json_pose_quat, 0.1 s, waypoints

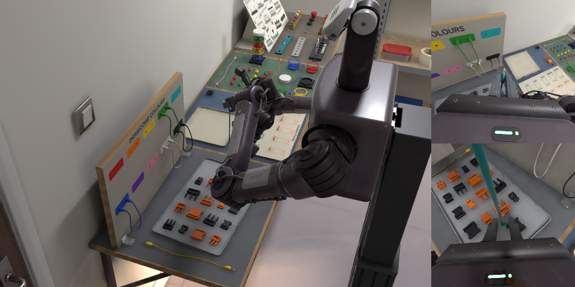R 438 -256 65, 44 49 -75, 74 -67 -1, 24. L 446 -261 327, 68 -39 -63, -50 -87 0, 10. Base. Camera 23 1070 1276, 26 -74 -63, -94 -33 0
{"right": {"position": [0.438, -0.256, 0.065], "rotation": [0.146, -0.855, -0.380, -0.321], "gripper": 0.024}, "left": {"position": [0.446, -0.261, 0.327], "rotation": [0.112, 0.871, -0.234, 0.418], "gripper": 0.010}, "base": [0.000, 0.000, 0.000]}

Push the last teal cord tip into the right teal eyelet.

{"right": {"position": [0.438, -0.256, 0.066], "rotation": [0.143, -0.856, -0.375, -0.324], "gripper": 0.000}, "left": {"gripper": 0.000}}
